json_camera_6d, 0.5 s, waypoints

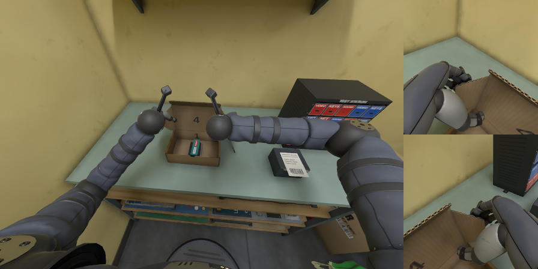R 82 -58 586, -29 3 96, 91 -29 28, 49, tips 15 15 124, 21 79 125, 4 80 125, -12 82 122, -28 81 109. L -142 -77 603, 41 8 91, 81 42 -41, 49, tips 15 -15 124, 21 -79 125, 4 -80 125, -13 -82 122, -28 -81 109. Base. Head 7 46. Camera 570, 0 -70 -72
{"right": {"position": [0.082, -0.058, 0.586], "rotation": [-0.288, -0.956, -0.057, 0.913, -0.293, 0.284], "gripper": 0.049, "thumb": [0.015, 0.015, 0.124], "index": [0.021, 0.079, 0.125], "middle": [0.004, 0.080, 0.125], "ring": [-0.012, 0.082, 0.122], "little": [-0.028, 0.081, 0.109]}, "left": {"position": [-0.142, -0.077, 0.603], "rotation": [0.418, -0.902, -0.110, 0.809, 0.424, -0.408], "gripper": 0.049, "thumb": [0.015, -0.015, 0.124], "index": [0.021, -0.079, 0.125], "middle": [0.004, -0.080, 0.125], "ring": [-0.013, -0.082, 0.122], "little": [-0.028, -0.081, 0.109]}, "base": [0.000, 0.000, 0.000], "head": [0.120, 0.800]}

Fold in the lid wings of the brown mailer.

{"right": {"position": [0.111, -0.064, 0.553], "rotation": [-0.392, -0.915, -0.097, 0.832, -0.397, 0.387], "gripper": 0.048, "thumb": [0.015, 0.015, 0.124], "index": [0.021, 0.078, 0.125], "middle": [0.004, 0.078, 0.125], "ring": [-0.012, 0.079, 0.122], "little": [-0.028, 0.081, 0.109]}, "left": {"position": [-0.174, -0.086, 0.573], "rotation": [0.504, -0.848, -0.163, 0.702, 0.512, -0.495], "gripper": 0.048, "thumb": [0.015, -0.015, 0.124], "index": [0.021, -0.079, 0.126], "middle": [0.004, -0.078, 0.125], "ring": [-0.013, -0.079, 0.122], "little": [-0.028, -0.080, 0.109]}, "base": [0.000, 0.000, 0.000], "head": [0.120, 0.800]}
